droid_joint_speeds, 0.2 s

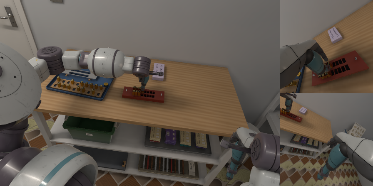R joints 15 65 63 123 81 -100 10, 469 -596 237, 0 0 -100, 100 0 0, 119, tips 21 -13 152, 30 130 154, 6 130 155. L joints 119 13 -85 89 47 -99 96, 824 -102 66, 0 0 -100, -90 -43 0, 7, tips 21 -39 153, 24 -78 155, 9 -55 85. Torso joints 304. Base. Camera 20 -418 831, 67 27 -69, 43 -90 6

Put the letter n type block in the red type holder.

[0.00, 0.00, 0.00, 0.00, 0.00, 0.00, 0.01, 0.00, 0.000, 0.000, 0.000, 0.000, 0.000, 0.000, 0.000, 0.000, 0.000, 0.05, 0.10, 0.07, 0.13, 0.05, -0.09, -0.03, 0.94, -0.001, -0.001, 0.005, 0.000, 0.000, 0.000, 0.000, 0.003, 0.038, 0.000, 0.000, 0.000, 0.00]
